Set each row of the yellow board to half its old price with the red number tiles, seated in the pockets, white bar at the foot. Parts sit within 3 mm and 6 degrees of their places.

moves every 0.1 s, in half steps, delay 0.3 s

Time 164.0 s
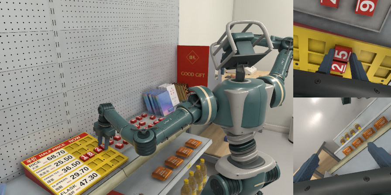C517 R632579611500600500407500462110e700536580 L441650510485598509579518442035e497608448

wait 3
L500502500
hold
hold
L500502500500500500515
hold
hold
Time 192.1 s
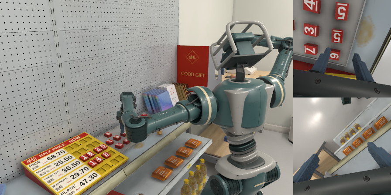C517 R632579611500600500407500462110e700536580 L473644538494600504579507439050e486595462

L562516614498502493500
L557518604500502494500e494460621
L544514580e503474593
L529508555501500499500
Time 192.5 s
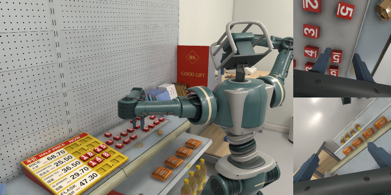C517 R632579611500600500407500462110e700536580 L486647561498600500579501438050e479586483

L513506528
L503502508501500499500
hold
hold
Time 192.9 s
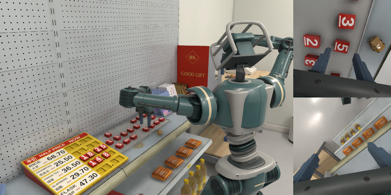C517 R632579611500600500407500462110e700536580 L495650576500600499578499438050e479580505

L497516500
L496532502501500501500
L497536500
L500530500500500500493
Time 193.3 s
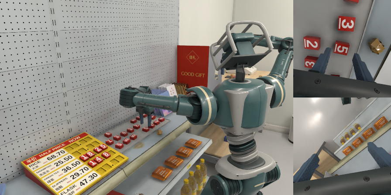C517 R632579611500600500407500462110e700536580 L494651576501600500578500438050e478581505

L500520500
hold
L500502500
L500500500500500500482
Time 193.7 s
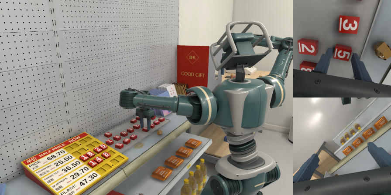C517 R632579611500600500407500462110e700536580 L494657576500600500579500438043e478583506

hold
hold
hold
hold
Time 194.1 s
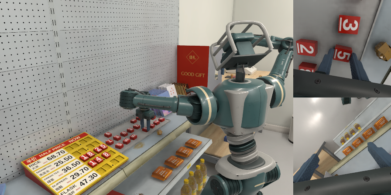C517 R632579611500600500407500462110e700536580 L494658576500600500579500438035e478583506

hold
L498478496500498500500
L494454486500492500500
L479446457499462499500
L465450428496430496500
L461462417495412493500
